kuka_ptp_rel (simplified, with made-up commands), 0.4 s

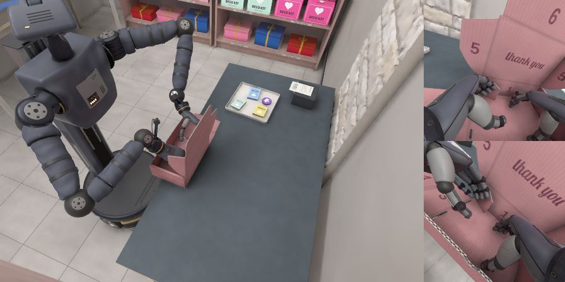R joints 51 33 -73 118 26 -78 68, 478 -33 17, 0 11 -99, 98 21 2, 78, tips 15 -1 125, 21 90 126, 4 94 125, -13 95 122, -28 95 107. L joints 98 44 -137 121 155 38 7, 500 61 65, 14 -81 -56, -99 -16 -1, 64, tips 15 -7 124, 21 -87 125, 4 -86 125, -12 -87 121, -26 -84 111. Torso joints 641. Base. Camera 834 -561 987, -21 57 -80, 93 36 1

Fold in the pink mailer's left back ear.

R: PTP_REL {A1 -0.03, A2 0.19, A3 0.08, A4 -0.03, A5 0.13, A6 0.24, A7 -0.09}
R: GRIP(63.5)
R: SET_thumb({thumb_x -0.2, thumb_y -7.2, thumb_z 0.0})
R: SET_index({index_x -0.1, index_y 3.5, index_z 0.0})
R: SET_middle({middle_x -0.3, middle_y 1.4, middle_z 0.7})
L: PTP_REL {A1 7.68, A2 8.62, A3 -2.13, A4 -1.75, A5 -8.00, A6 -22.92, A7 -2.44}
L: GRIP(64.4)
L: SET_index({index_x -1.4, index_y 0.8, index_z 0.0})
